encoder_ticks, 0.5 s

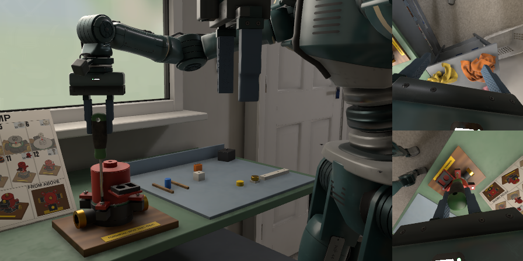R joints 71 20 -67 72 68 -99 138, 554 -117 254, 0 0 -100, 100 -4 0, 31. L joints 102 72 -90 127 100 -97 56, 345 282 365, 0 0 -100, 0 100 0, 110. Torso joints 493. Base. Camera 451 739 393, -12 -98 -17, -99 13 0
2861,2279,1285,2864,2823,923,3624,31,3212,2867,1024,3496,3188,945,2685,110,493,0,0,2048

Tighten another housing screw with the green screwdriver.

2880,2281,1267,2860,2844,926,3403,22,3214,2867,1024,3496,3189,944,2685,110,493,0,0,2048
